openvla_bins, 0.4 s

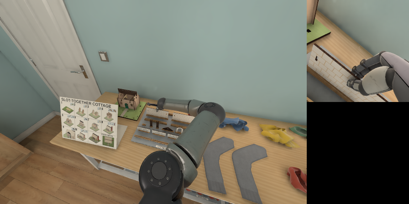R 32 66 825, -24 70 68, 27 -62 74, 0, tips 12 32 104, 20 45 105, 5 45 105, -8 34 55. Base. Head -75 40. Camera 676, 0 -76 -64

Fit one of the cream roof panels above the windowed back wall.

128 126 126 128 128 128 0 128 130 127 128 127 128 128 127 128 128 128 126 128 128 128 128 128
